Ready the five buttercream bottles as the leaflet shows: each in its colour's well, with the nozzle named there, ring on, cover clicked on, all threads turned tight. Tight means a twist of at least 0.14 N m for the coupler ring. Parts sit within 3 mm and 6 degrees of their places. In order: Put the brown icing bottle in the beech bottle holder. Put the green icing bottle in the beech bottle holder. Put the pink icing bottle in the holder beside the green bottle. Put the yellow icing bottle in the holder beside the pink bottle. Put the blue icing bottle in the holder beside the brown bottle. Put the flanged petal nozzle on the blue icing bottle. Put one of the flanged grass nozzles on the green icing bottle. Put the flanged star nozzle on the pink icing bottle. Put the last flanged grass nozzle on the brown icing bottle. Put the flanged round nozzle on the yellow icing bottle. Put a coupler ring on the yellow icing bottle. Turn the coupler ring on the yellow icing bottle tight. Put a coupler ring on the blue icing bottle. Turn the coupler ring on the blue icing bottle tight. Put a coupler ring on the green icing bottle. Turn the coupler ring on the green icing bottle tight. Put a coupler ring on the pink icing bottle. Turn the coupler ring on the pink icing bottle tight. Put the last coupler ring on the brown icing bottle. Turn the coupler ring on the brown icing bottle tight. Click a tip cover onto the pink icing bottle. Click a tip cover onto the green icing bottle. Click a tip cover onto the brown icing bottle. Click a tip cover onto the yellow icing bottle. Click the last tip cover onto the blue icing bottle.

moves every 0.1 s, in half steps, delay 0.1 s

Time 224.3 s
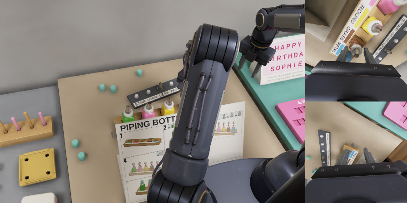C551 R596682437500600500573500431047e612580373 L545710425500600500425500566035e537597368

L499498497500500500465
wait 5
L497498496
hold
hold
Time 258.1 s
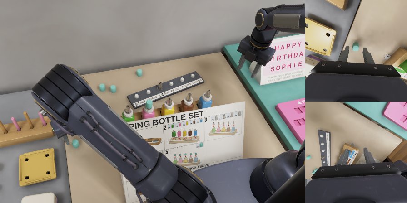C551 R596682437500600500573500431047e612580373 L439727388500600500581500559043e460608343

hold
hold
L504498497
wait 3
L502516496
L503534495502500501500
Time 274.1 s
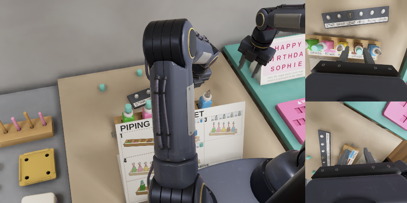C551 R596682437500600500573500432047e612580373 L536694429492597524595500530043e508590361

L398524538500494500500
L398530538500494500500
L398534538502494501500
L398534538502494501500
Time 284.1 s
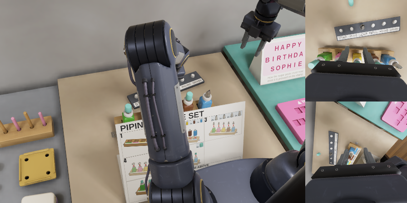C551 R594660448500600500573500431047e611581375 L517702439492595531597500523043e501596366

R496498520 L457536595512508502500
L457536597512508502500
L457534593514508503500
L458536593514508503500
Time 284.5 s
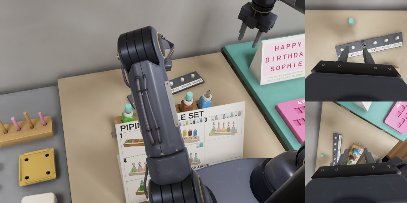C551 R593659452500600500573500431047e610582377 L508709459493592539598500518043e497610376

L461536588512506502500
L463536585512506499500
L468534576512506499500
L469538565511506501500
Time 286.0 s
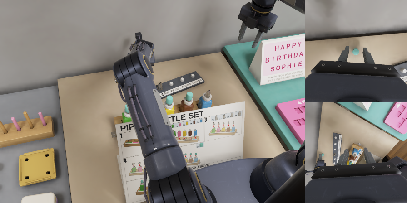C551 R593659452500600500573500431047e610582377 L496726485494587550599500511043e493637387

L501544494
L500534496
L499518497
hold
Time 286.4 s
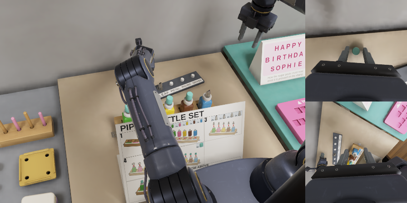C551 R593659452500600500573500431047e610582377 L496734484494587549599500511043e494642388

hold
L501498498501500498460
L501498498501500498460
L501498498500500500460
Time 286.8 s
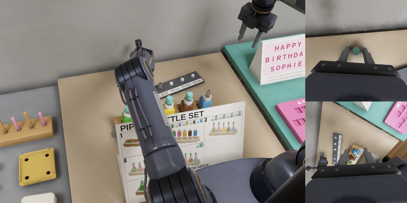C551 R593659452500600500573500431047e610582377 L496734484495587550599499511028e494642388

L501498498500500500465
hold
hold
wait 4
L507472492
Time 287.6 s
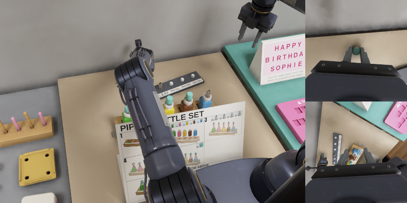C551 R593659452500600500573500431047e610582377 L496734484495587550599499511024e494642388

L516446484502496501500
L536428472502492501500e523422487
L556436455499486502500e542418486
L569442444499482502500e564412482
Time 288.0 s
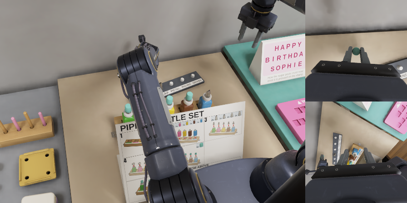C551 R593659452500600500573500431047e610582377 L503723479492586550599500516024e498627386

L575450438500480500500e581416480
L578454435498478499500
L581456435498478499500
L583458431499478502500
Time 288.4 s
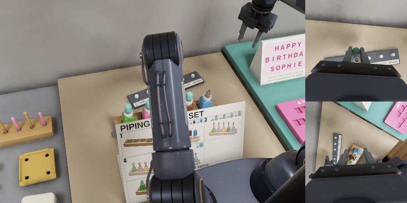C551 R593659452500600500573500431047e610582377 L519713467485586548595499531024e516610380

L583460431499478502500
L585460432499478502500
L582460433500478500500
L583458431500478500500
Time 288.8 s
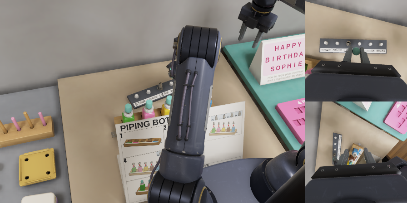C551 R593659452500600500573500431047e609582377 L536705453477586545589500545024e534600371

L582458433498478499500
L578460435497478501500
L577466437500480500500e545482463
L568472441500482500500
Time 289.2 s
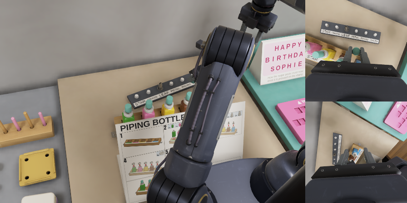C551 R593659452500600500573500431047e609582377 L553697440470586541581500558024e545595362

L563480447500484500500
L543496462500488500500
L527512476500492500500
L511512488
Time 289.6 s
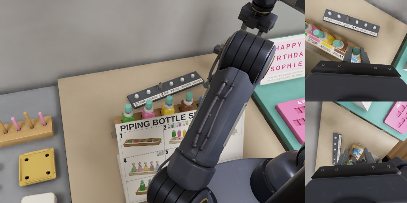C551 R593659452500600500573500431047e609582378 L563696432466586538575500566024e552594358

hold
L499498497
hold
hold
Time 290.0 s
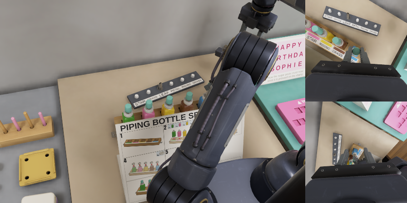C551 R593659452500600500573500431047e609582378 L563696432467586538575500566024e553594358

hold
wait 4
L497514496
L498530495
L498540495
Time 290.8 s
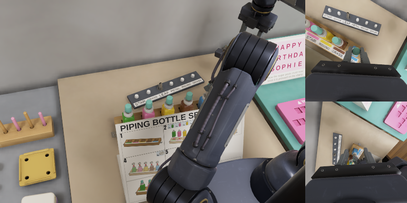C551 R593659452500600500573500431047e609582378 L563699431467586538575500566024e554596359

L499540497
L499530497
L499520497
L499516497
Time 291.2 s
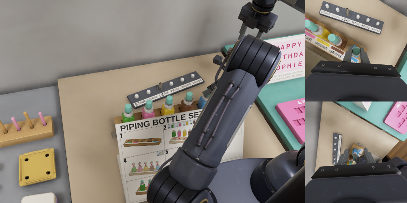C551 R593659452500600500573500431047e609582378 L563704431466586538575500566024e557598360

hold
L497516496496502498500
hold
hold
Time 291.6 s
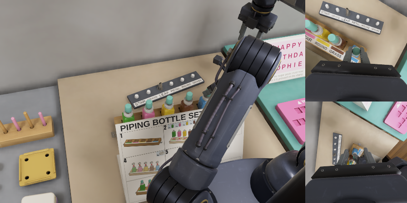C551 R593659452500600500573500431047e609582378 L563704431467586538576500565024e556598360

L497508496
L497500496498500499513
hold
hold
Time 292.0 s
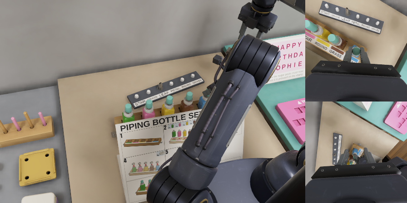C551 R593660452500600500573500431047e609582378 L563704431467587538576500565024e556598360

hold
L499496497
hold
hold
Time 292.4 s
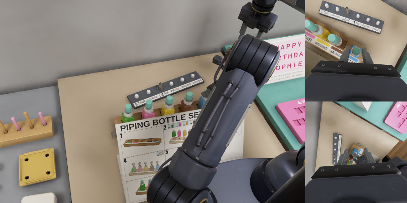C551 R593659452500600500573500431047e609582378 L563704431467587538576500565037e556598360

hold
L499474497500500500540
L497448496500500500540
L489428494497500496540
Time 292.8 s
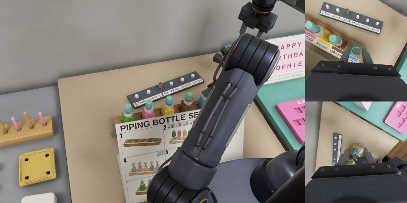C551 R593659452500600500573500431047e609582378 L563698431467587538576500565037e554595359

L480420491492500493540
L466418486488500489540
L456424481483500486527
L445424475478498481500
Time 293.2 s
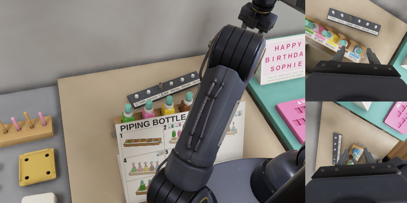C551 R593659452500600500573500431047e609582378 L557683429474592531576500565077e539587354

L441426475476498480500
L439428474476500480500
L437430473475500479500
L440436472475500479500
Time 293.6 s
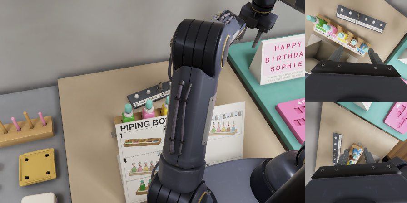C551 R593659452500600500573500431047e609582378 L545668424488598514576500565080e521581349

L444444474476500480500
L455460478481500485500
L466476484488500489500
L482492490494500494500
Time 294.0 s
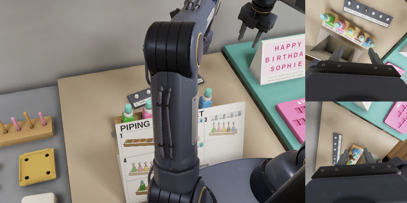C551 R593659452500600500573500431047e609582378 L535659419500600501576500565080e511581347

hold
hold
hold
hold
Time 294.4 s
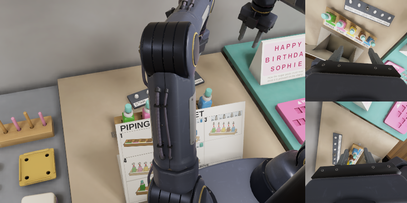C551 R593659452500600500573500431047e609582377 L535660419500600500576500565080e511581347

hold
hold
hold
hold
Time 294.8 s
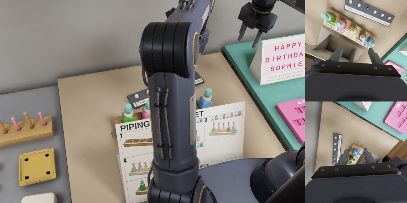C551 R593659452500600500573500431047e609582377 L535660419500600500576500565080e511581347

hold
hold
hold
hold
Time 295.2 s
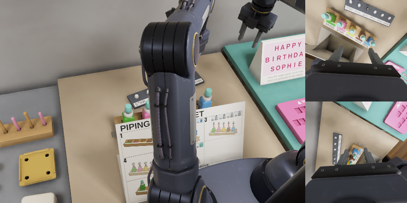C551 R593659452500600500573500431047e609582377 L535660419500600500576500565080e511581347

done
